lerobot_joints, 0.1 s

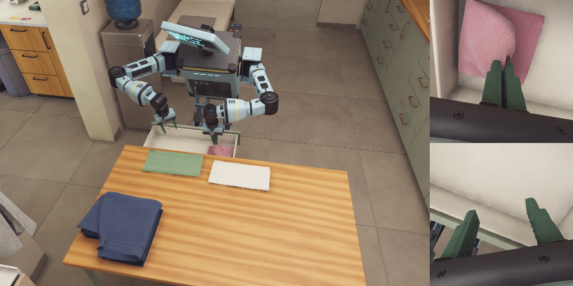R joints 124 50 -98 120 -85 75 -144, 430 -172 824, -8 18 -98, 53 -83 -19, 59. L joints 119 26 -95 105 -96 91 -104, 479 102 808, 2 13 -99, -5 -99 -13, 3. Torso joints 332. Base. Camera 1740 327 2033, -71 -13 -69, -17 98 0
{"right_j1.pos": 123.6, "right_j2.pos": 49.6, "right_j3.pos": -98.3, "right_j4.pos": 119.6, "right_j5.pos": -84.7, "right_j6.pos": 75.3, "right_j7.pos": -143.7, "right_grip.pos": 53, "left_j1.pos": 119.4, "left_j2.pos": 25.8, "left_j3.pos": -95.3, "left_j4.pos": 104.7, "left_j5.pos": -96.3, "left_j6.pos": 91.3, "left_j7.pos": -103.6, "left_grip.pos": 2, "t1.pos": 331.8, "forward.pos": 0.0, "left.pos": 0.0, "turn_left.pos": 0.0}

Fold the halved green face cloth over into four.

{"right_j1.pos": 123.6, "right_j2.pos": 49.6, "right_j3.pos": -98.3, "right_j4.pos": 119.7, "right_j5.pos": -84.7, "right_j6.pos": 75.3, "right_j7.pos": -143.6, "right_grip.pos": 53, "left_j1.pos": 120.0, "left_j2.pos": 29.4, "left_j3.pos": -94.0, "left_j4.pos": 107.2, "left_j5.pos": -94.8, "left_j6.pos": 90.7, "left_j7.pos": -110.4, "left_grip.pos": 0, "t1.pos": 331.8, "forward.pos": 0.1, "left.pos": 0.2, "turn_left.pos": 0.0}
